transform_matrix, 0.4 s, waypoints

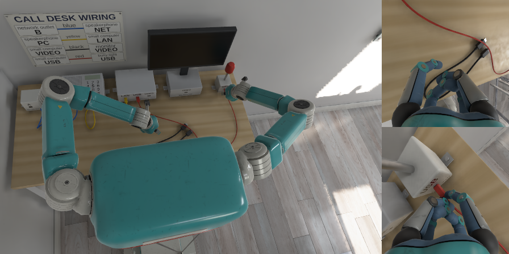R 528 -431 39, 50 0 -86, -86 0 -50, 0, tips 0 13 105, 7 0 124, 0 -15 78, -8 0 124. L 356 -15 93, 22 -31 -93, 54 -75 38, 0, tips 0 -13 106, 17 0 123, 0 15 78, -16 0 123. Base. Camera -165 91 1196, 40 -22 -89, -21 -97 15
right matrix: 0.001 -0.864 0.503 0.528 -1.000 0.000 0.001 -0.431 -0.001 -0.503 -0.864 0.039; gripper: 0.000; thumb: 0.000 0.013 0.105; index: 0.007 0.000 0.124; middle: 0.000 -0.015 0.078; ring: -0.008 0.000 0.124
left matrix: 0.815 0.537 0.217 0.356 0.579 -0.755 -0.308 -0.015 -0.002 0.377 -0.926 0.093; gripper: 0.000; thumb: 0.000 -0.013 0.106; index: 0.017 0.000 0.123; middle: 0.000 0.015 0.078; ring: -0.016 0.000 0.123
base: 0.000 0.000 0.000

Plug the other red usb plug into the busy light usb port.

right matrix: -0.008 -0.861 0.509 0.539 -1.000 0.005 -0.007 -0.429 0.004 -0.509 -0.861 0.042; thumb: 0.000 0.016 0.102; index: -0.006 -0.001 0.116; middle: 0.000 -0.017 0.079; ring: 0.005 -0.001 0.117
left matrix: 0.815 0.537 0.216 0.356 0.579 -0.755 -0.308 -0.015 -0.002 0.377 -0.926 0.093; thumb: 0.000 -0.016 0.102; middle: 0.000 0.017 0.079
